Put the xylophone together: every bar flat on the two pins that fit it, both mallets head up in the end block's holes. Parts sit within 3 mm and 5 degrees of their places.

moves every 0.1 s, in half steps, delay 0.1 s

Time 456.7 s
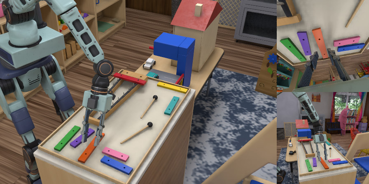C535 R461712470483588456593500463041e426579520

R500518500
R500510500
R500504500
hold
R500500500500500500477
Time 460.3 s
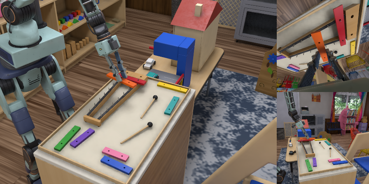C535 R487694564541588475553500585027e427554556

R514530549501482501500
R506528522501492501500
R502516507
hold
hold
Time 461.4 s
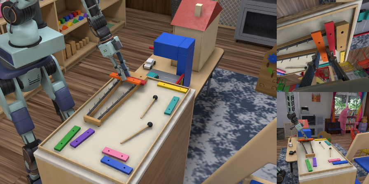C535 R488700570543588478546500589027e433560554

R501510501
R500510500
R500510500
R500510500
R500510500
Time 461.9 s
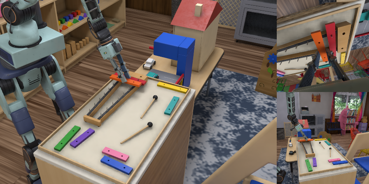C535 R489703570543588478546500589027e436563554

R500508500
R500510500
R500510500
R499510501
R499510501
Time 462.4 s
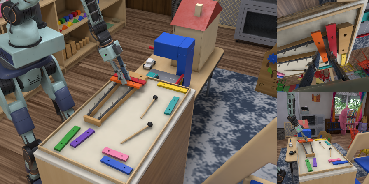C535 R489706570543588478546500589027e437565553

R500508500
hold
R499500499500498500510
R499500499500498500505
hold
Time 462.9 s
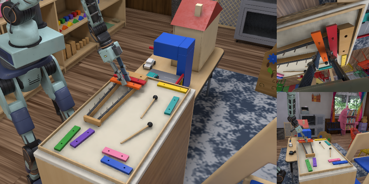C535 R488707570543588479545499589032e438566552

hold
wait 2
R500488500
R503470500500500500508
R518448501504500498500
R540436501507500498500
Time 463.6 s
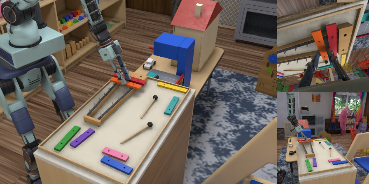C535 R489702570543588479545499589034e433561554

R571448500511500497500e473474505
R595472501514500497500e501502493
R609490498515500498500e521522489
R612498500517498497500
R610500502515498495500
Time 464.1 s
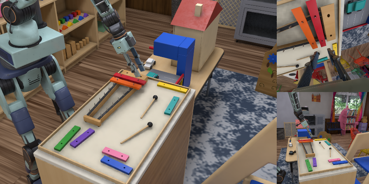C535 R512693571545589490545487588040e434561554

R610500502515500495500
R612500503515500495500
R609504500515498495500
R609510500517498494500
R606520503517498494500
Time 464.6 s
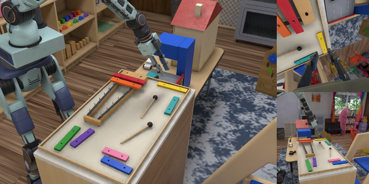C535 R545693572549587505543471585040e444581542

R588540503514498494500
R562558501511500494500
R533554500507500496500
R513538501
R501520501
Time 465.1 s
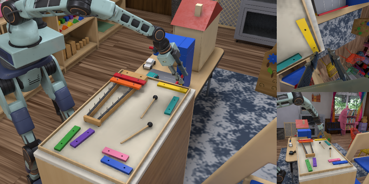C535 R560704571551585513542462583040e451602538

hold
hold
hold
R501504501
R503508503503500500500
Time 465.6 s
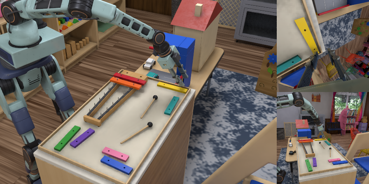C535 R560706572552585513542462583040e451602538

R503516506
R503520506501498499500
R502518504
R500512500
R499506499
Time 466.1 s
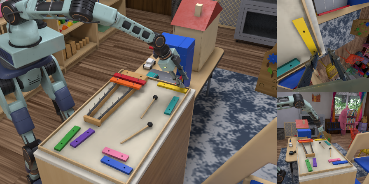C535 R560710573552584514541461583040e452606538

R498502496
R497502492
R494502489
R492500488
R491500486
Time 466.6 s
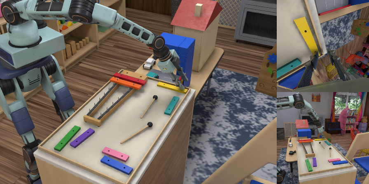C535 R560710571552584514541461583040e451606537

R495500490
R497498494
R500490497
R499480499496502502497
R492476503488504508500
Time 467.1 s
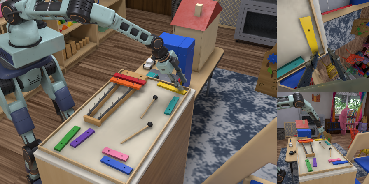C535 R559709569552584514541461583040e450603536

R483476506479506513500
R473486505475508515500
R465496505472508515500
R465504505472508515500
R468504505474508514500
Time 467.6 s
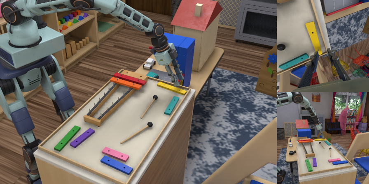C535 R552705570542591493549484586037e454594550

R475502504482506511500
R483500503489504506500
hold
R497500500499500501500
R500500500
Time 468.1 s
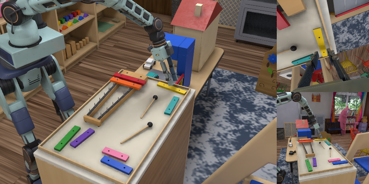C535 R547706571535592480553498585037e455592556

hold
R500502500
R500508500
R499514501
R500522503499502501500e508512512
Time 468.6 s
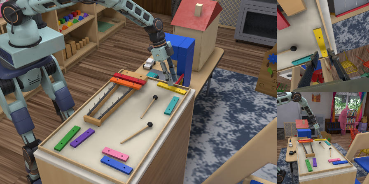C535 R547708571535592481553498585037e456593556

R500528503e509516514
R501530501500502500500e509518511
R501526499
R500518500
R499510501
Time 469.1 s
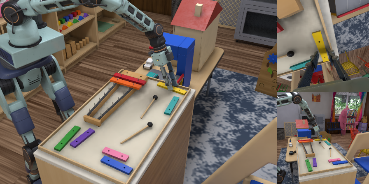C535 R547714571534592480554498584037e458598559

R500504500
hold
R499500499500500500481
hold
R500500500
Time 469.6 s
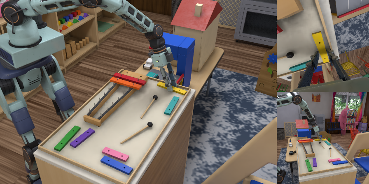C535 R547715571534592480554498584027e458598559

hold
hold
hold
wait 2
R500488500
R500472500
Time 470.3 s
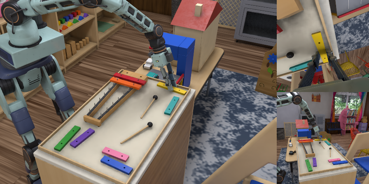C535 R547713571534592480554498584027e458597559

R496444499
R489424498
R466418493499498501500
R440428488500496503500
R417452486501496501500
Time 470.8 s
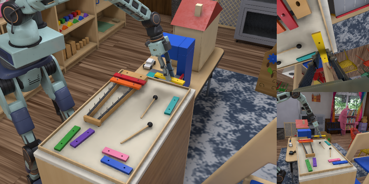C535 R539696570535592480553499585027e450581555

R405476485501496501500
R399494482499496501500
R396498482499496501500
R396500482500496503500
R396502482
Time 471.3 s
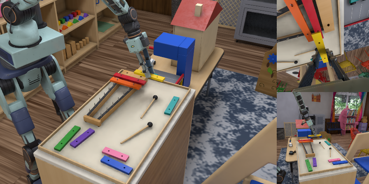C535 R513693566536591481549499587027e435563553

R396504482500498503500
R400506484499496501500
R407516485
R420528486501498501500
R450532492501498501500
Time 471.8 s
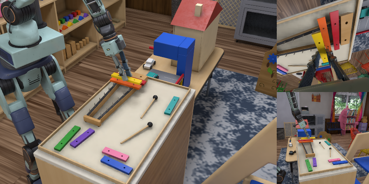C535 R487696561536592482546499589027e426554553

R477528498
R496516502
R499506501
hold
hold
R501500499
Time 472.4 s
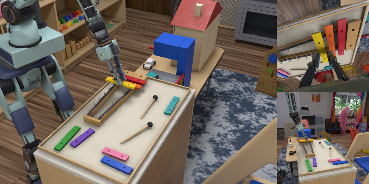C535 R484700561535592482546499589027e427557551

R501502499
R500504497
R501506499
R500508500
R500510500
R500510500501500499500
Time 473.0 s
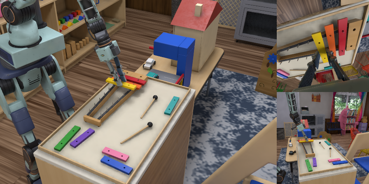C535 R484702560535592482546499589027e429558550

R500510500
R499510501
R500510500
R500510500
R500510500
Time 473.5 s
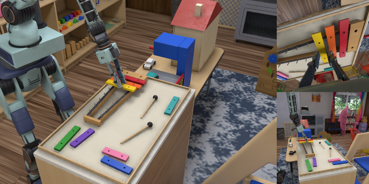C535 R484705560536592483546499589027e431561547

R500510500
R500510500
R500510500
hold
R499502499500500500510
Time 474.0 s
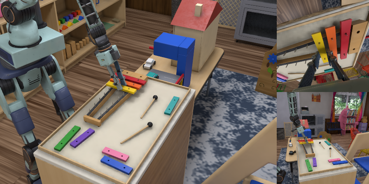C535 R484707561536592483546499589027e432563546

R500500500500500500505
hold
hold
hold
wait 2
R500486500
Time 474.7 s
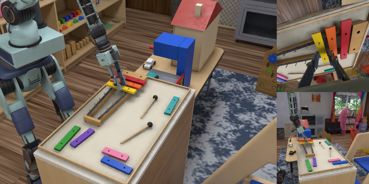C535 R484707561536592483546499589032e432563546

R501472499500498500500
R507454496497488500500
R518444489494478497508
R531450482493470496500
R539466476491466497500
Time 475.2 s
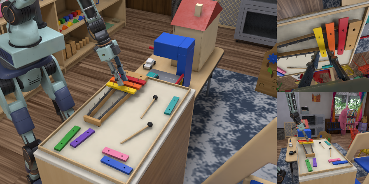C535 R487696559539591485536500593038e424554552

R547482473491464497500
R550490473490464496500
R550496470490464496500
R550500470490464496500
R550500470490464496500
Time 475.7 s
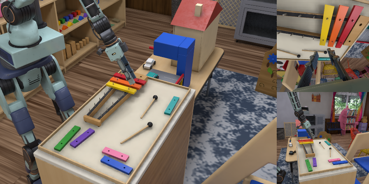C535 R501693551547588492499509600040e425555549

R551500471490464496500
R551500471491466495500
R551502471491464495500
R550500470491464497500
R551500471491464497500
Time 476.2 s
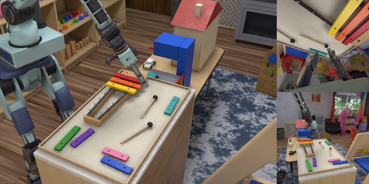C535 R515693543551586502466518592040e428561543

R551500471490464496500
R551500468491466495500
R553500470491466495500e518534475
R551502471491464495500
R553504473490464496500
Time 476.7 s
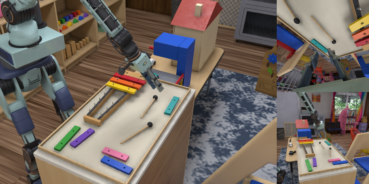C535 R530693535552585512438527574040e433570537

R551508468490466496500
R551514471491464495500
R547522473491464495500
R540534477490468496500
R532542486493472496500
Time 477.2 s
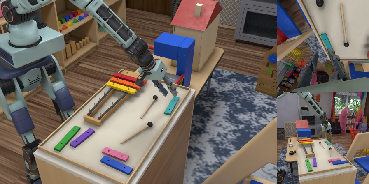C535 R541697528549584521420534550040e440586530

R518540492496480496500
R507532493497490497500
R503516500
hold
hold
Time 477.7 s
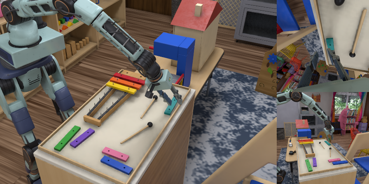C535 R545705526548584525415537538040e442595528

hold
R501504499
R501510499
R503520500
R503524500
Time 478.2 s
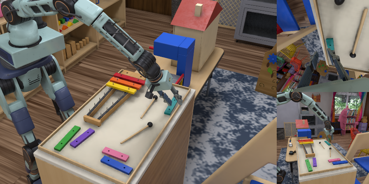C535 R545706526548584525416537538040e443597527

R503522500
R500514500
hold
R496502502
R492502503
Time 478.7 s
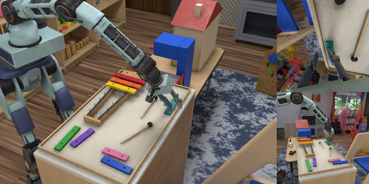C535 R546710526548584524416538538040e443599527

R487500505
R486500506
R487500505
R490500505
R494498503
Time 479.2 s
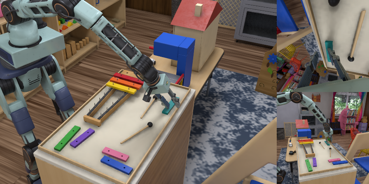C535 R542710527548584524416538538040e441596526

R499490501500500503500
R499482501503500506497
R502476507506504514500
R503476511511508521500
R504488523512508525500
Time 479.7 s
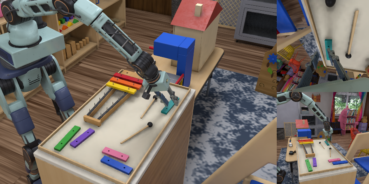C535 R542706529543586526414530541037e444594530

R502500530512510528500
R504506531514510526500
R502506530512508525500
R499504521508506518500
R500502514505504510500
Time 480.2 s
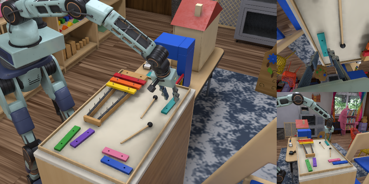C535 R543706536524591534413504550037e452604538

R500500506503502506500
hold
hold
hold
R501506501
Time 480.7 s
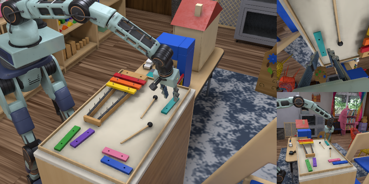C535 R543706537521591536414499551037e453606539

R501514501501500499500
R500522503
R500526500501502499500
R500526500
R500524500
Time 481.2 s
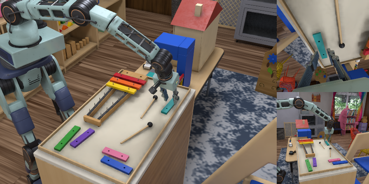C535 R543712538522591536414500552037e453610538

R500516500
R500512500
hold
hold
R500498500499500499481
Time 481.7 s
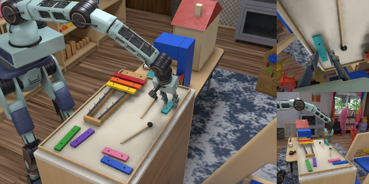C535 R543715538522591536415500552037e453612538

hold
hold
hold
hold
hold
